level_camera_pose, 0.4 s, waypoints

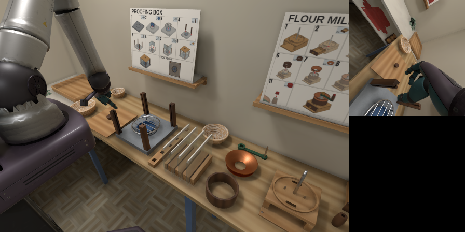R -351 484 789, 26 91 33, -79 0 62, 46, tips 15 9 127, 21 87 128, 4 54 110, -10 40 66, -21 39 60. Base. Camera 702, -4 59 81, 100 6 0
R412621447526591533421500562046t500500500i500500500m500500500r500500500l500500500 B500500500

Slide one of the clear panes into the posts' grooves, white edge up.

R412621447526591533421500562071t500478497i494518496m501489465
